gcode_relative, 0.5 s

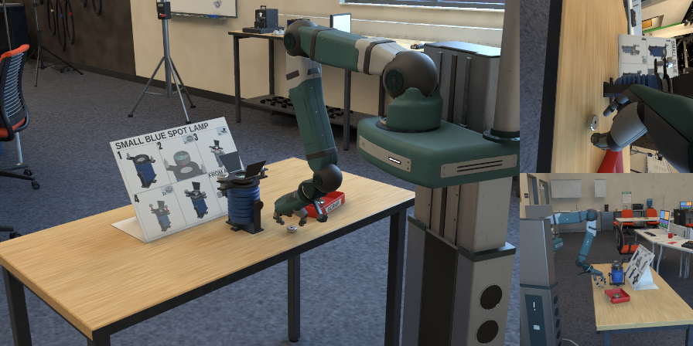R 176 -385 32, -32 -50 -81, 84 -55 0, 24, tips 15 20 124, 15 74 125, 7 43 74. Base. Camera 846 1191 745, -33 -89 -31, -94 35 -2

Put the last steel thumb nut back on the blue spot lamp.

G91 G1 X0.8 Y0.1 Z-17.8 A0.3 B0.1 C0.3 S14.5
M100 (thumb) 0.0 7.3 0.2
M100 (index) -0.1 -7.1 0.0
M100 (middle) -1.0 0.0 -0.1
